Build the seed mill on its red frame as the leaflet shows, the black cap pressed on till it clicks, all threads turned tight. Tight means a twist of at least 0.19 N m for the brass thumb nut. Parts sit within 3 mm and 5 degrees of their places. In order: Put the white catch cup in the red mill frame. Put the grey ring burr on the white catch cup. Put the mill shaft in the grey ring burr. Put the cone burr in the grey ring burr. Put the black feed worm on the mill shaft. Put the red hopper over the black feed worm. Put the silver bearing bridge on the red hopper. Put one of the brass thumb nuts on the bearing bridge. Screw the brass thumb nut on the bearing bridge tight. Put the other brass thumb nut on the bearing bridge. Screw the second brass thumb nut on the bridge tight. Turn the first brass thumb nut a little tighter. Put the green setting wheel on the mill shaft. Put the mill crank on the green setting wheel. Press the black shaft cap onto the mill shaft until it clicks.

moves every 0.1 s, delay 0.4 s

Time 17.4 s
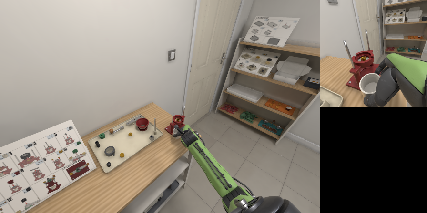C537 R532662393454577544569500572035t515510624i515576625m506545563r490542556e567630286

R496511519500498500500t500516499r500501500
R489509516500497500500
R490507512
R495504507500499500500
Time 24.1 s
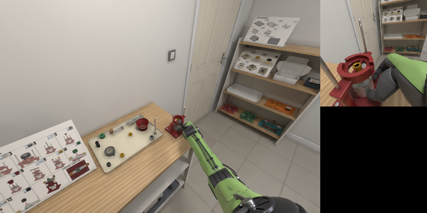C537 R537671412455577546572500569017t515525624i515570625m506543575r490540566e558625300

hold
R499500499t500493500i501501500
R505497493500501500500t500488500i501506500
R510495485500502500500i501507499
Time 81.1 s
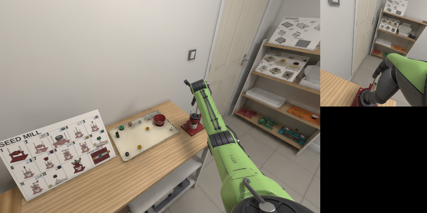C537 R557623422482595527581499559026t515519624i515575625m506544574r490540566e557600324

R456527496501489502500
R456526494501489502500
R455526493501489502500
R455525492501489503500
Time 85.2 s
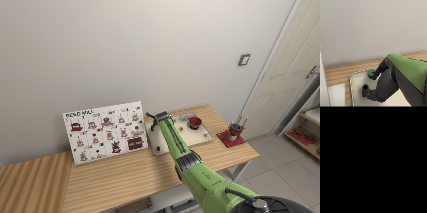C537 R492662412460591516536500593015t515526624i515568625m506544574r490540566e528618312

R492514502
R493513502500498500500
R495511501
R496508500500499500500
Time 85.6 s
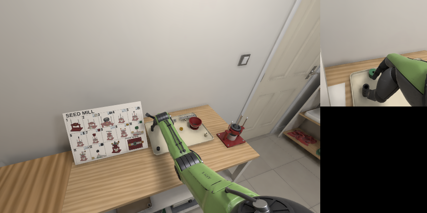C537 R491664413460591515535500594018t515524624i515570625m506543574r490540566e528618312

R498503501
hold
R500500500
hold
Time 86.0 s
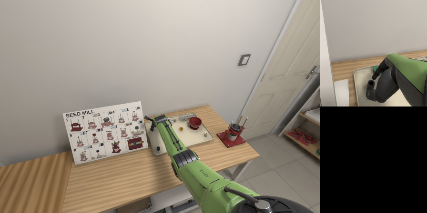C537 R489669413460590514533500594018t515524624i515570626m506543575r490540566e525616314

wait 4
R500501500
hold
hold
hold
Rt500505500i500494499
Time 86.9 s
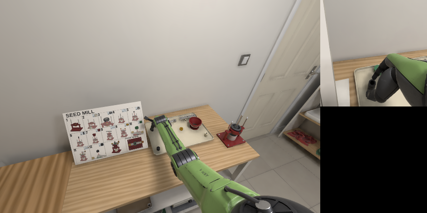C537 R488670413460590514533500595018t515524624i515570626m506543575r490540566e524615314

hold
Ri500494500
Rt500504500i500496500
Ri500496500
Rt500503500i501495500
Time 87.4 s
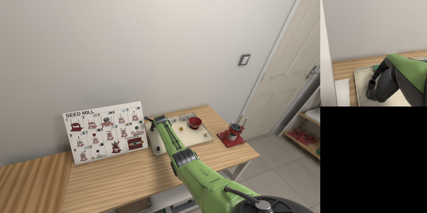C537 R488670413460590514533500595015t515526624i515567625m506543575r490540566e524615314

Rt500503500
Ri500498499m500500499
Rt501508498i501493497m500500497r500500498
Rt501513496i502488496r500500497
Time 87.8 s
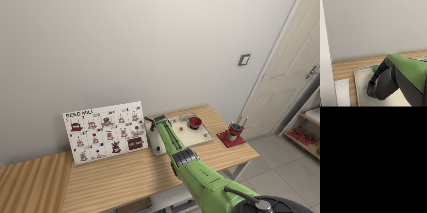C537 R488670413460590514533500595008t515530624i515562625m506543575r490540566e524615314

R500494500t501513496i502488496m500500497
R500485500500501500500t501514496i502487496m500500497r500500497
R504476502500502500500i502486496m500500497r500500497
R511470505500504500500m500500497
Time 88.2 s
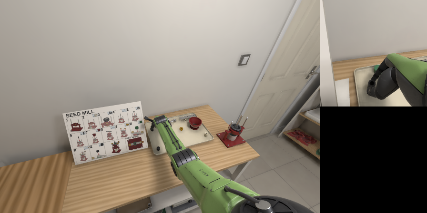C537 R488670413460590514533500595006t516531624i516561625m507544573r490540565e524615314

R521467509499506499500m500500497r500500497
R531468512499508499500
R538469513499510499500m500500497r500501497
R542470513499511499500
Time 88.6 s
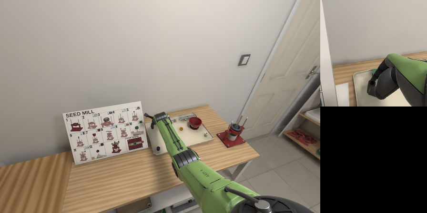C537 R490663414460590515535500594005t515532624i516561625m507544569r490540561e526616314

R543470512499512499500m500500497r500501498
R543470510500512499500
R543469508500512499500t502513496m500501498r500501498
R544469506500512500500
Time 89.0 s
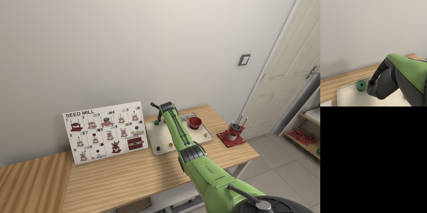C537 R504649419463591519547501588005t515532624i516560626m507544566r490541558e531613317

R543468504500513500500
R543467502500513500500
R542467501501512500500
R542467499501512500500
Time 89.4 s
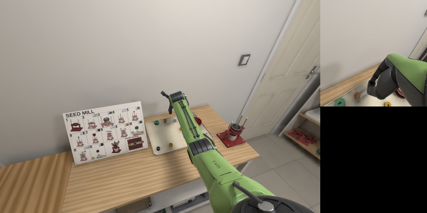C537 R522636424468592524562501579005t515532624i516560626m507544563r490542556e540609321

R539468497501512500500
R536471495501511500500
R531475494501510500500
R526478495500509500500
